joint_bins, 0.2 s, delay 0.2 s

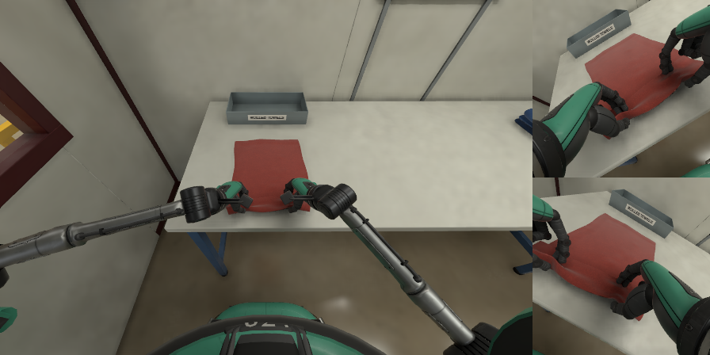R joints 7 27 -29 118 13 -63 39, 440 -77 823, 4 25 -97, 99 10 7, 38, tips 15 21 125, 23 73 125, 6 74 125, -10 41 65, -21 40 58. L joints 47 52 -77 119 19 -54 78, 427 71 822, 1 -26 -97, -99 11 -4, 12, tips 15 -33 124, 24 -60 125, 6 -61 125, -10 -41 62, -22 -40 56. Torso joints 290. Base. Head 0 46. Camera 114 0 1340, 64 0 -77, 0 -100 0

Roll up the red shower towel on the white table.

128 128 128 130 129 126 128 102 128 128 128 128 128 128 128 126 128 128 128 128 128 128 128 128 128 128 128 128 128 128 34 128 128 128 128 128 128 128 128 128 128 128 128 128 128 128 128 128 128 128 128 128
